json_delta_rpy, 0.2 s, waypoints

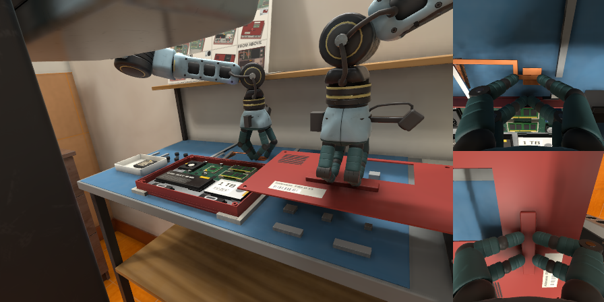R 287 -181 877, 0 1 -100, -100 0 0, 9, tips 19 -13 108, 19 13 109, -19 13 109, -19 -13 109. L 475 83 841, -1 1 -100, 0 -100 -1, 27, tips 18 20 130, 19 -23 131, -19 -7 127, -19 5 126. Base. Camera -114 -250 1073, 76 57 -30, 57 -81 -11

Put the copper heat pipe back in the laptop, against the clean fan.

{"right": {"position": {"x": 0.1, "y": 0.0, "z": 0.5}, "rotation": {"roll": 0.0, "pitch": -0.1, "yaw": 0.0}, "grip": 0.00, "thumb": {"thumb_x": 0.0, "thumb_y": 15.0, "thumb_z": -13.1}, "index": {"index_x": 0.0, "index_y": -21.9, "index_z": -21.9}, "middle": {"middle_x": 0.0, "middle_y": -22.0, "middle_z": -25.0}, "ring": {"ring_x": 0.0, "ring_y": 22.0, "ring_z": -23.1}}, "left": {"position": {"x": -0.6, "y": 1.0, "z": -11.6}, "rotation": {"roll": 0.0, "pitch": -0.4, "yaw": 0.0}, "grip": 0.11, "thumb": {"thumb_x": 0.0, "thumb_y": -13.8, "thumb_z": -4.8}, "index": {"index_x": 0.0, "index_y": 23.2, "index_z": -9.1}, "middle": {"middle_x": 0.0, "middle_y": 7.2, "middle_z": -3.2}, "ring": {"ring_x": 0.0, "ring_y": -6.2, "ring_z": -3.2}}, "base": {"forward": -0.1, "left": 0.0, "turn_left": 0.0}}
